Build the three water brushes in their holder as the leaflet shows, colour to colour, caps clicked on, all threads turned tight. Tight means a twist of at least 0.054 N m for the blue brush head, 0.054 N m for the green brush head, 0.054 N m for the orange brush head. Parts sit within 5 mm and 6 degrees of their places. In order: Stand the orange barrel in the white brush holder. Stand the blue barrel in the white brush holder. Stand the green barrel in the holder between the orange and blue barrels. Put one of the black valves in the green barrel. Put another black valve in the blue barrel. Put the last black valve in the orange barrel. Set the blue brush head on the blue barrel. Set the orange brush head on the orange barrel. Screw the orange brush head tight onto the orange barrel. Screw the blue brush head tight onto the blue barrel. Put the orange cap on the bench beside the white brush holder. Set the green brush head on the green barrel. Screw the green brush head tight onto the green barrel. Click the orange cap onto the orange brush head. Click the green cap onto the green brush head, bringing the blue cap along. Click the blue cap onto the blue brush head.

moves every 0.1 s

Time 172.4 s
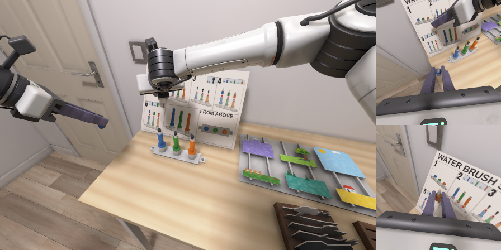C538 R475556377477557579596500528018e562501305 L440558333538577552580501441019e377507233 E488538

L500500500
hold
hold
R501500499 L501500500
R504499495500501500500 L506498502500501500500
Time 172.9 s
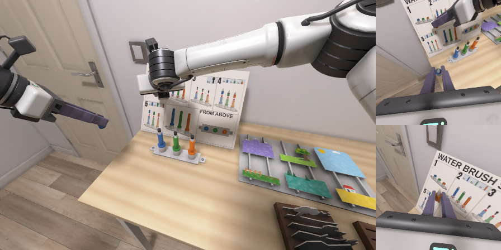C538 R476556377477557578596500528018e562501305 L440558333538577552580500440019e377507233 E488538

R509498488500503500500 L515497503500504500500
R518499477500505500500 L528499506500507500500
R525502467500507500500 L539502509500509500500
R530505462500509500500e512487492 L546504511500510500500
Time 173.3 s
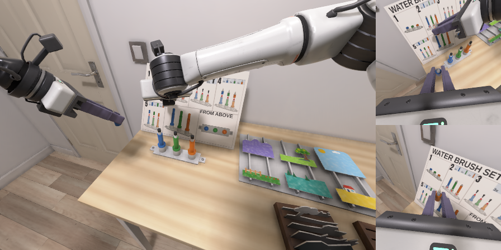C538 R482556368481557580598501522018e567498303 L451558336542577548575500433019e381505241 E488538

R531507461500509499500e510487492 L548506512500510500500
R531508460499509499500e508489493 L549507511501510499500
R531509460499510500500e506491494 L548508511501510499500
R531510460499510500500e503493495 L540510509500509500500
